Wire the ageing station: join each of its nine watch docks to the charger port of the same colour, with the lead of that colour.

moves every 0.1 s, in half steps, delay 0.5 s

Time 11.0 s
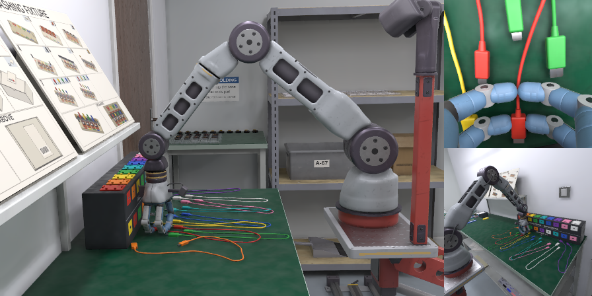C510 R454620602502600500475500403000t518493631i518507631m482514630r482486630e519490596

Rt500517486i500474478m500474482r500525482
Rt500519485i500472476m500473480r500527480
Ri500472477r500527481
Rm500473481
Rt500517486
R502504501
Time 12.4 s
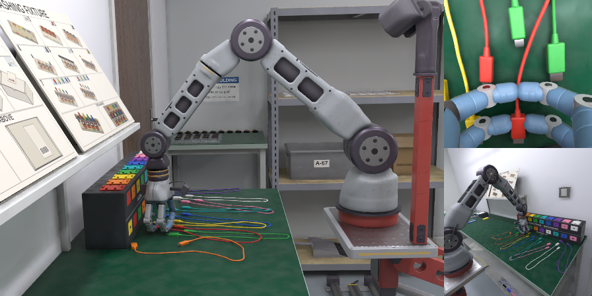C510 R456618602502600500476500403000t518494631i518506631m482513630r482486630e521488596

R494500488
hold
R500500500
hold
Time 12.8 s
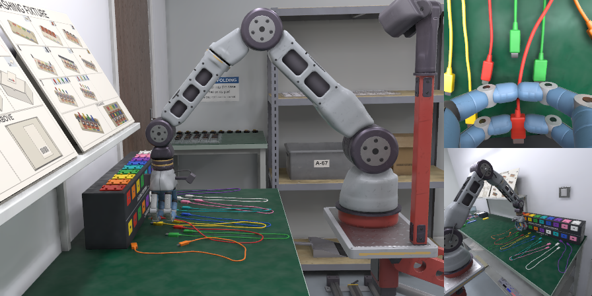C510 R459610597501600501492501400000t518494631i518506631m482513630r482486630e527482593

hold
R482500501499500502500
R466500499497500500500
R464502501
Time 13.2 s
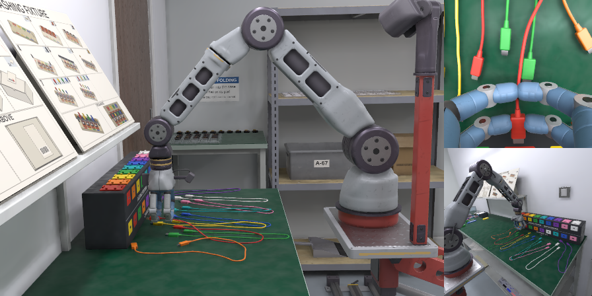C510 R458609594501600501496501400000t518494631i518506631m482513630r482486630e527482591

R472504501
R479508501
R483508499
R486502499
R486500499
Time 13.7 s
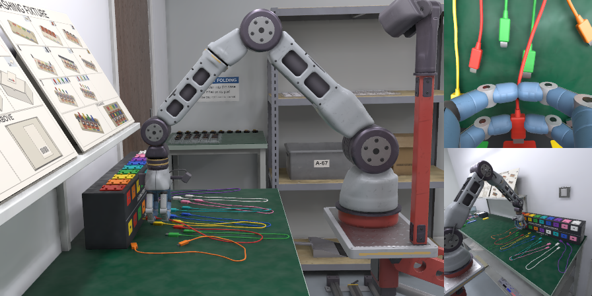C510 R455609594500600500496500400000t518494631i518506631m482513630r482486630e525484592

R483498499r500528480
R480498500
R477496500
R477498500
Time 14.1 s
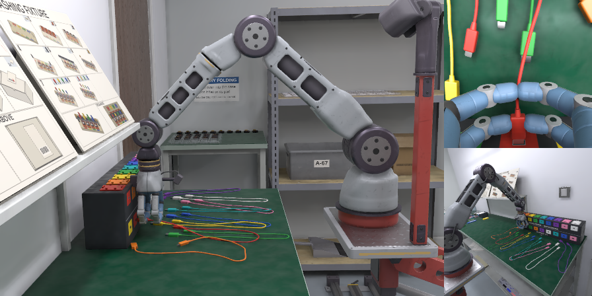C510 R450610594500600500496500400000t518494631i518506631m482513630r482486630e522487592

hold
hold
hold
R490498500t500515487i500476480m500476483r500525483
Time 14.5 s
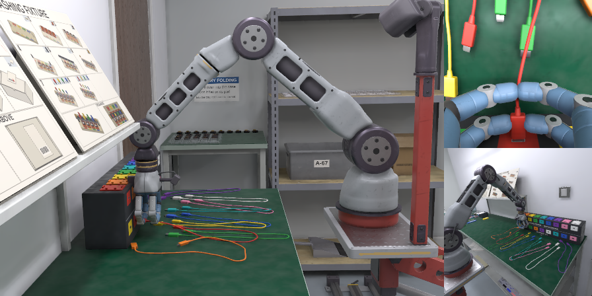C510 R448611594501600500496500400000t518494631i518506631m482513630r482486630e521488592

R497498500t500503494i500491491m500488492r500513492
R500500500t500488500i500510498m500504499r500497499
Rt500483501i500517500m500511501r500490501
Rt500483502i500520502m500512501r500489501
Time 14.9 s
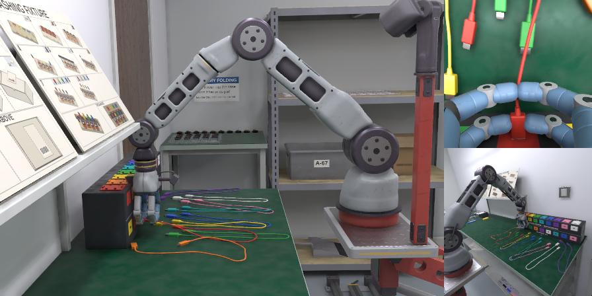C510 R448610594501600500496500400000t518494631i518506631m482513630r482486630e520489592

Rt500492500i500511501
Rt500499500i500504501m500503501r500497501
R502496501t500501500
R508484503m500499500r500501500
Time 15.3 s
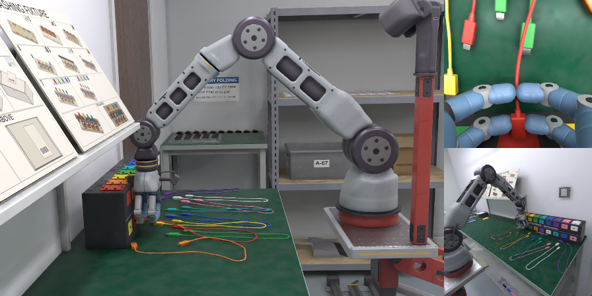C510 R448610594500600500496500400006t518487629i518509628m482515629r482485629e521488592

R514474508
R518472529500506500500
R521476551500514500500
R529484567500518500500
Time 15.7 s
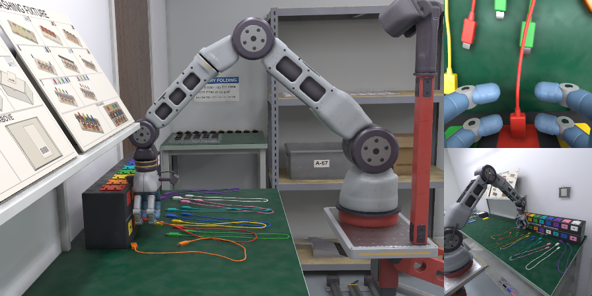C510 R448610594500600500496500400032t518476631i518524631m482525631r482475631e521488592

R530496573500520500500
R516502568500516500500
R500504553501510498500
R494502528501506498500
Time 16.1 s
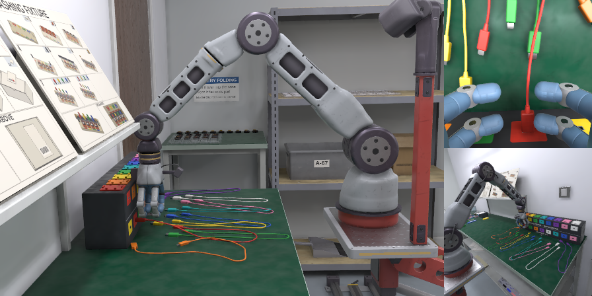C510 R451605598500600500493500400032t518476631i518524631m482524631r482476631e524485593

R496500509
R499500502
hold
R501504498t500501500i500498500m500498500r500502500
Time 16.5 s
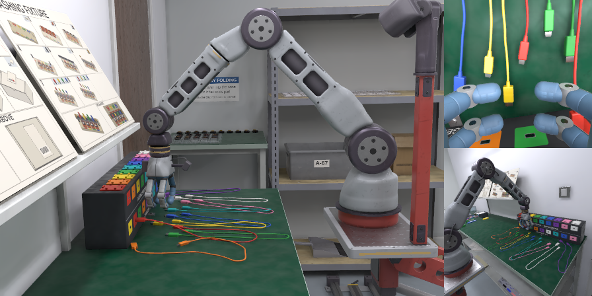C510 R455604613500600499481499402032t518476631i518524631m482524631r482476631e528482600

R508514496502506501500t500501499i500497499m500497499r500503499
R514528495500512500500t500504498i500492497m500493497r500507497
R514540495500516500500t501500500i500499500m500499500r500501500
R510548497500518500500t500503500i500496499m500496499r500504499
R504544498t500499501i500503501m500503501r500497501
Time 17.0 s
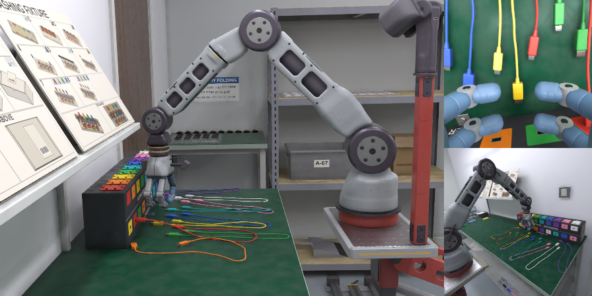C510 R455604615500600500479500402032t518476631i518524631m482524631r482476631e527483602

R501536498m500502501
R500528500506500495500r500497501
R498524499512500491500t500502500i500499501m500499501r500501501
R498518499510500493500t500506500i500496500m500496500r500504500
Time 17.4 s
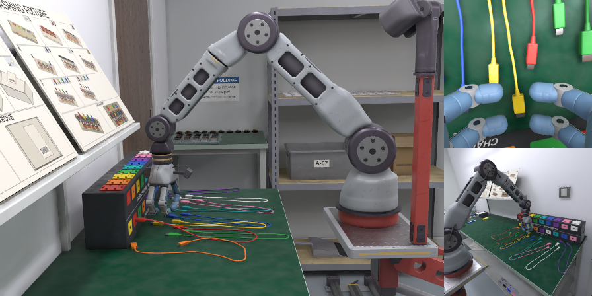C510 R457611614500600500470500405025t519478630i518519630m482520629r482481629e526484602

R500512500i500495500m500495500r500505500
Ri500495500m500495500r500505500
R501510498t500501502i500495500m500495500r500505500
Rt500501502i500495500m500495500r500505500
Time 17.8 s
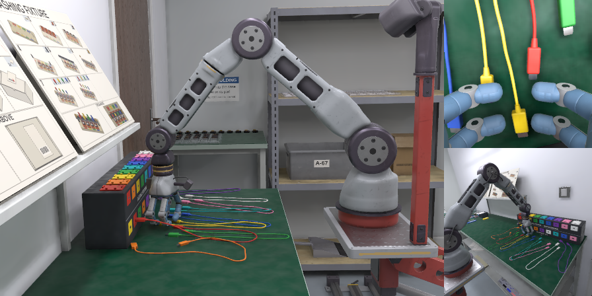C510 R458619614503600503467504406027t519479630i518521630m482521630r482479630e522488602

Rt500501502i500495500r500500501
Rt500502502i500495500m500501501r500499500
Rt500503501i500495500
Rt500503501i500495500
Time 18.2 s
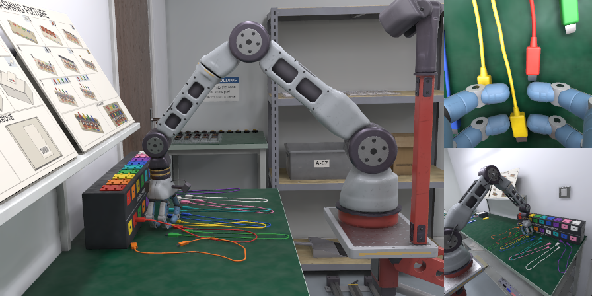C510 R457620614505600507467508406015t519485629i518516631m482516630r482484630e520490600

Rt500503501i500495500m500501501
Rt500503501i500495500
Rt500503501i500495500
Rt500504500i500495500
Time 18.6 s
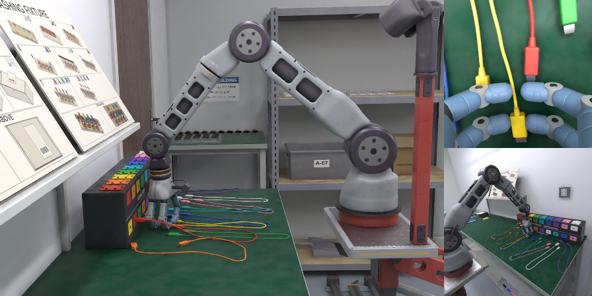C510 R457620614505600507467508406006t519488630i518510631m482515630r482484631e520490600

Rt500502500
Rt500506495i500488492m500490495r500511494
Rt500513490i500479483m500480488r500521487
Rt500518485i500473475m500474481r500527481
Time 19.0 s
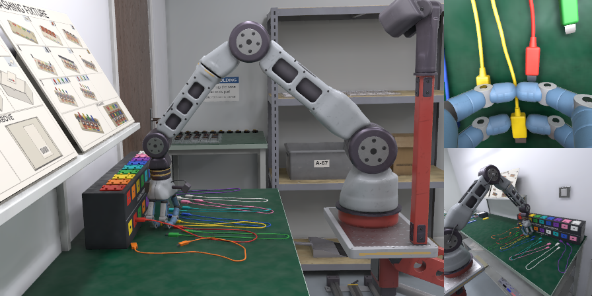C510 R457620614505600507467508406000t519492631i518505631m482515630r482484631e520490600

Rt500518486m500475482
hold
Rt500518486i500472476m500474482
hold
